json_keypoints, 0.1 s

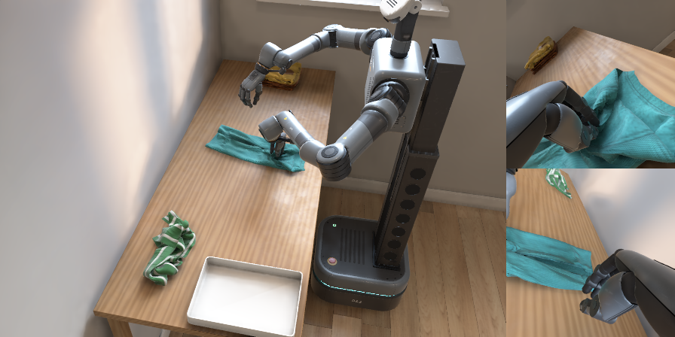R 585 -84 132, -1 0 -100, 71 70 0, 9, tips 17 34 124, 25 59 125, 6 60 125, -14 60 121. L 440 108 31, 0 1 -100, 10 100 1, 0, tips 16 -43 121, 24 -56 124, 6 -55 124, -13 -50 121. Base. Camera 292 1527 1208, 13 -74 -66, -98 -18 1
{"right": {"points": [586.2, -84.4, 252.5, 574.7, -94.0, 132.6, 595.1, -73.8, 132.4], "thumb": [16.6, 34.2, 123.7], "index": [24.6, 59.2, 124.9], "middle": [5.6, 59.6, 124.5], "ring": [-13.7, 59.8, 121.0]}, "left": {"points": [439.5, 107.3, 150.6, 440.9, 117.9, 30.7, 438.9, 98.0, 30.5], "thumb": [15.9, -42.7, 121.4], "index": [24.3, -55.8, 124.4], "middle": [5.6, -55.0, 124.1], "ring": [-12.8, -49.9, 121.1]}, "base": [0.0, 0.0, 0.000]}

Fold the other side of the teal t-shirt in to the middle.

{"right": {"points": [586.1, -84.4, 252.6, 574.7, -94.1, 132.7, 595.1, -73.9, 132.5], "thumb": [16.9, 33.9, 123.6], "index": [24.6, 59.8, 124.4], "middle": [5.6, 59.8, 124.6], "ring": [-13.8, 59.8, 121.0]}, "left": {"points": [439.3, 110.4, 157.5, 440.5, 120.9, 37.5, 438.5, 101.0, 37.4], "thumb": [21.4, -70.0, 107.0], "index": [22.5, -36.6, 115.5], "middle": [5.6, -44.9, 119.0], "ring": [-13.0, -49.6, 121.0]}}
